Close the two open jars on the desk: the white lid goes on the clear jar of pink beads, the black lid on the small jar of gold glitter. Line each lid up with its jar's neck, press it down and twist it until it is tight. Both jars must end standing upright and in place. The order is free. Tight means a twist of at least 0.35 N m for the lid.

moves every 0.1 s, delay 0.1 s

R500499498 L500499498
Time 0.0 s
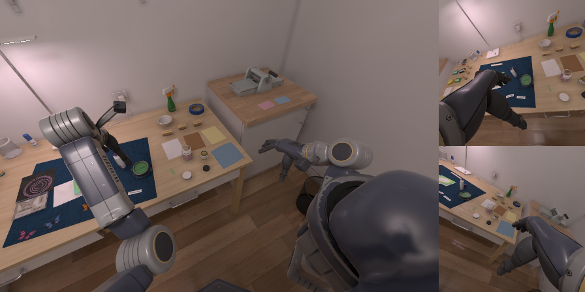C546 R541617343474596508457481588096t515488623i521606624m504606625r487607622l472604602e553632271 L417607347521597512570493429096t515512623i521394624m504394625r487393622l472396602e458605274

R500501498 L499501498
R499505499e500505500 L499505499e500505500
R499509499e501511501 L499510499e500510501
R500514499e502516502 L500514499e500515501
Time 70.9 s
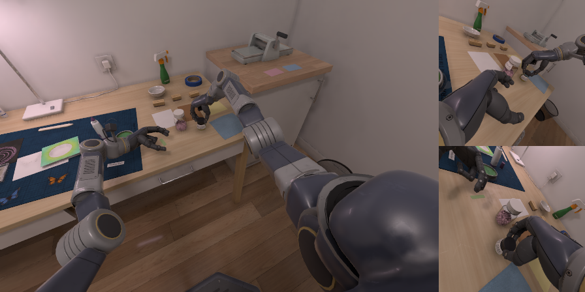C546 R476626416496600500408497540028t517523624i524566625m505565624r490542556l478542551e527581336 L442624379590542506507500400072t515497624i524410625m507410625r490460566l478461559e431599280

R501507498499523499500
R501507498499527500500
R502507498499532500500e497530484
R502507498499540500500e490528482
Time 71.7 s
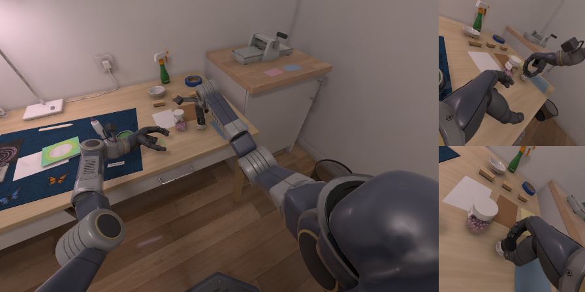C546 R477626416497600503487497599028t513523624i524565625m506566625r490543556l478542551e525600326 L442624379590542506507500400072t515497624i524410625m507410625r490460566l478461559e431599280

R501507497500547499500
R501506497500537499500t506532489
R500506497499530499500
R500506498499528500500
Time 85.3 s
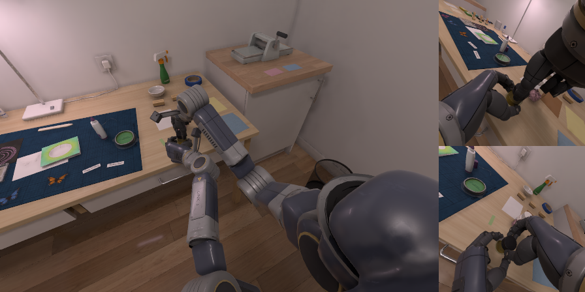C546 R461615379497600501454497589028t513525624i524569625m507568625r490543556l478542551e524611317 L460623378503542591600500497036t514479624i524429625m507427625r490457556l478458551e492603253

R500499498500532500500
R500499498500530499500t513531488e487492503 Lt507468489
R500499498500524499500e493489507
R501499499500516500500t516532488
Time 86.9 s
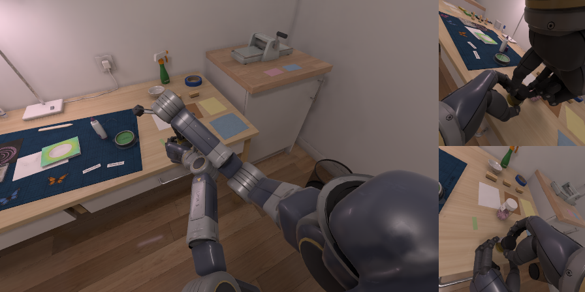C546 R461615379498600503506497600028t520526624i524570625m507567624r490543556l478542551e517608318 L459623377503542591600500497038t513480624i524427626m507427626r490457556l478458551e492604253

Rt502530489i497480494m499489495 Lt500503500i500497500m500496500
Rt494529490m499492497 Lt501506500i500495500m500494500r500501501l500501501
Rt490528490 Lt501510500i499489499m499491499r500500503
Lt501508500i499492499r500501504l501502505
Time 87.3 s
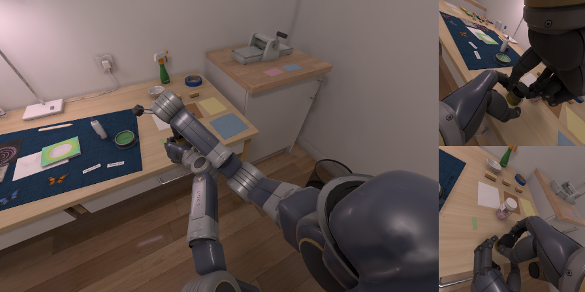C546 R461615379498600503506497600025t530527623i521570625m505563623r490543556l478542551e517608318 L460623378502542591600500498048t513485624i524422626m508421626r490458557l478459551e492604253

Rt491529490i500481494 Lr500501503l501501503
Lt501501500m499499500r500503504l500501503
Rt493529489m501491496 Lr500502504l500501505
hold
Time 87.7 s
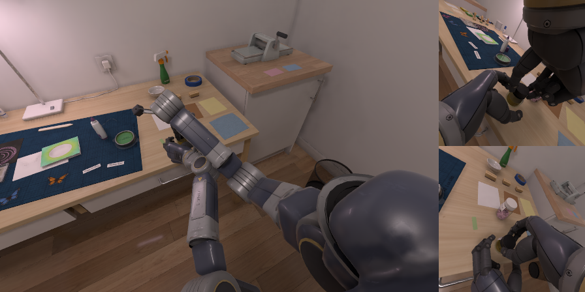C546 R461615379498600503507497600027t522526624i523570625m505565624r490543556l478542551e517608318 L460623378502542591600500498061t514491624i523416625m507415625r490460562l478460555e492604253

L499499496r500500502
L499499489r500500502
L500499481
L500499473
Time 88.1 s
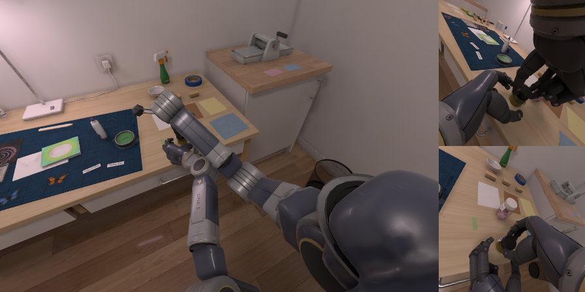C546 R461615379498600503507497600028t517525624i524569625m506567624r490543556l478542551e517608318 L460623374502542591600500498061t515491624i523415625m506415625r490460565l478461559e493604251

R502499503t500531489i498483495m500488495 L500500469
R506501513 L499500473e506506477
R511503526 L499500481e505503484
R516505539e510490512 L499500490
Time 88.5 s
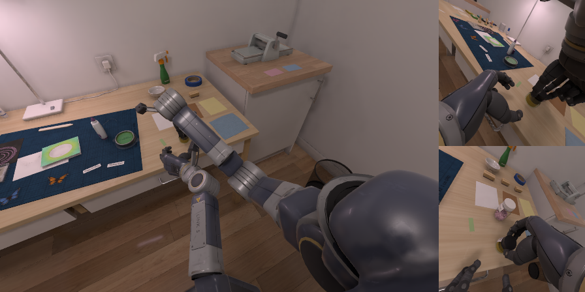C546 R463616383498600503507497600028t515525624i525569625m506568624r489543556l478542551e518607319 L459623363502542591600500498061t515491624i523415625m506415625r490460565l478461560e496608240

R520507546
R520508546
R519510543
R518512541 L500499499
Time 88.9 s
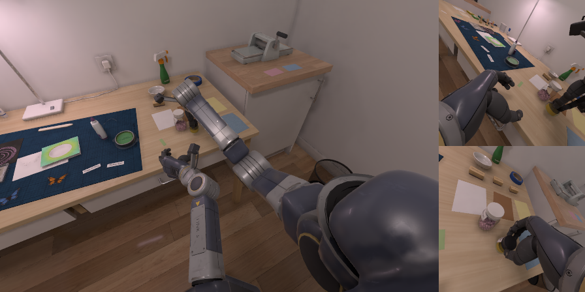C546 R471619403498600502507498600028t514525624i525569625m506568624r489543556l478542551e521602324 L459623362502542591600500498061t515491624i523415625m506415625r490460565l478461560e496608237

R515513534
R508513519
R502512505
R500510499
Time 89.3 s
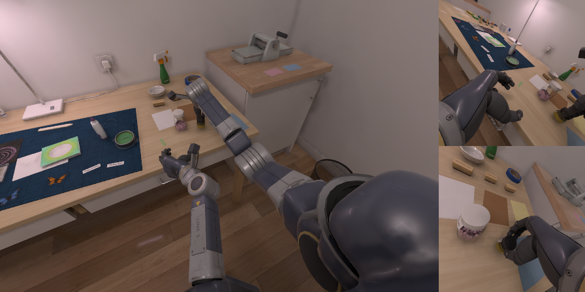C546 R477625415498600502507498600028t514525624i525569625m506568624r489543556l478542551e522597327 L459623362502542591600500498061t515491624i523415625m506415625r490460565l478461560e496608237

R500506498
R500502499
R499501499
hold
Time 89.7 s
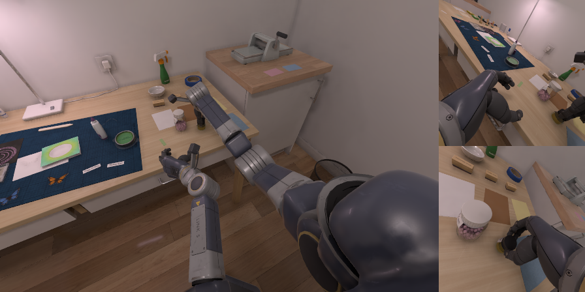C546 R477628415498600503507497600028t514525624i525569625m506568624r489543556l478542551e522599327 L459623362502542591600500498061t515491624i523415625m506415625r490460565l478461560e496608238

Rt504530489i497483495m500486495
hold
hold
hold
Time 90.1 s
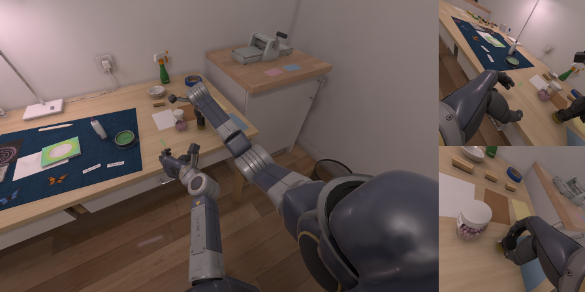C546 R477628416498600503507497600028t514525624i524569625m506568624r489543556l478542551e522598327 L459623362502542591600500498061t515491624i523415625m506415625r490460565l478461560e496608238

hold
Rt503523493i498487497m500490497
Rt501508498i499496499m500496499
Rt500499500i500501500m500501500
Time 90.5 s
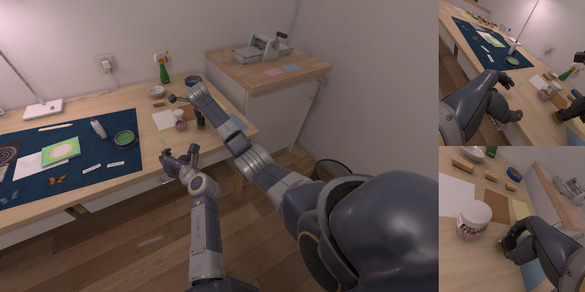C546 R477628416498600503507497600028t514525624i524569625m506568624r489543556l478542551e522598327 L459623362502542591600500498061t515491624i523415625m506415625r490460565l478461560e496608238

Rt500498500i500502500m500502500
Rt500497500i500503500m500503500
Rt500497500i500504500m500504500
Rt501491500i500508500m500509500r500498504l501498502
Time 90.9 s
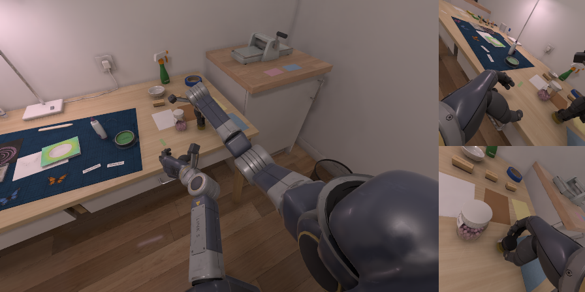C546 R477628415498600503507497600035t514522624i524572625m506571625r489543556l478542551e522598326 L459623362502542591600500498061t515491624i523415625m506415625r490460565l478461560e496608238

Rt501494500i500505500m500506500r500499503l501498505
Rm500504501r500498507l501498505
Ri499500500r500500504l500499502
Rr500500504l500500502
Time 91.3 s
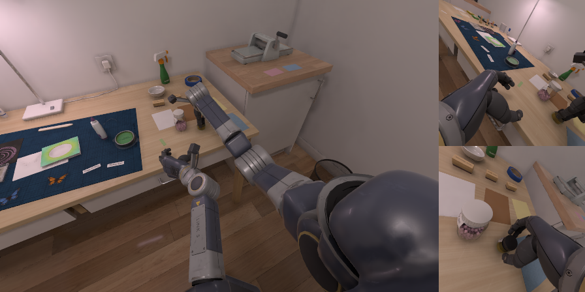C546 R477628415498600503507497600047t515516624i524578625m506578625r490541562l479539556e522599326 L459623362502542591600500498061t515491624i523415625m506415625r490460565l478461560e496608238

Rr500500502l500500502
Rr500500502
Rr500500502l501500502
R500498499
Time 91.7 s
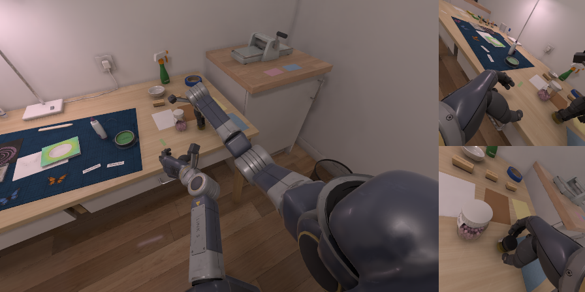C546 R477628415498600503507497600048t515515624i524578625m506578625r490541564l478539558e522599326 L459623362502542591600500498061t515491624i523415625m506415625r490460565l478461560e496608238

R500492499r500499501
R500484497500499500500l500500501
R503475492502498500500
R506470485505498501500
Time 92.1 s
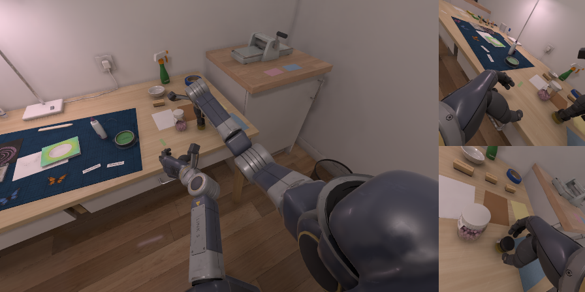C546 R477624415498600503506497600048t515515624i524578625m506578625r490540566l479539559e522598327 L459623362502542591600500498061t515491624i523415625m506415625r490460565l478461560e496608238

R509468477507496502500
R511468472508495503500
R512470469509495503500e520519488
R512472469510494502500
